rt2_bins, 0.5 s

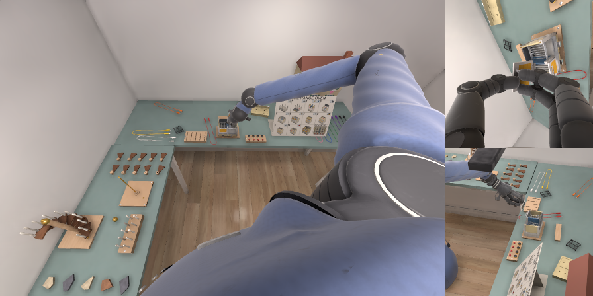R 786 -500 245, 67 -33 -67, -33 67 -66, 0, tips 0 -10 158, 15 8 160, -15 8 160. Base. Camera 121 -46 937, 53 -29 -79, -49 -87 0

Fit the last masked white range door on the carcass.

0 114 137 87 72 143 167 254 128 128 128 128 128 128 128 128 128 128 128 128
